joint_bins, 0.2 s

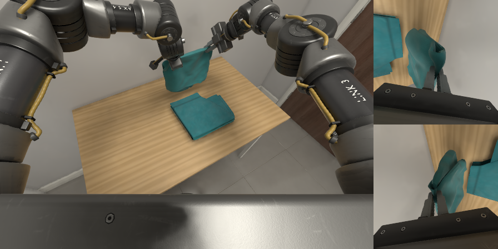R joints 92 5 -112 25 -37 38 9, 819 -101 308, 39 56 -73, -67 -38 -64, 8. L joints 103 3 -114 76 -61 -24 96, 725 62 308, 68 5 -73, 67 38 64, 8. Torso joints 842. Base. Head 0 58. Camera 120 0 723, 53 0 -85, 0 -100 0

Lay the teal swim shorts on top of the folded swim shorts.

128 128 128 128 128 128 128 10 128 128 128 128 128 128 128 0 128 128 128 128 128 128
